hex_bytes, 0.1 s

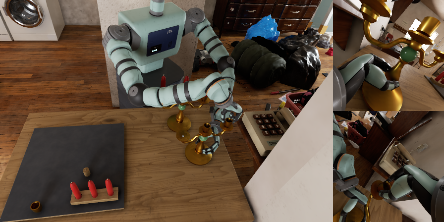R 291 599 562, 2 100 -1, 100 -2 -1, 15, tips 13 20 105, 13 56 106, 5 38 53. L 204 739 532, -85 26 -47, -48 -1 88, 32, tips 14 -15 104, 18 -59 105, 4 -60 106. Base. Camera 790, 5 71 71, 100 -7 0

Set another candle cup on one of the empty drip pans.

800800800800800800BC47E17FB80082180A801800800800800800800800800800CB0800800800800800800800800800800800800
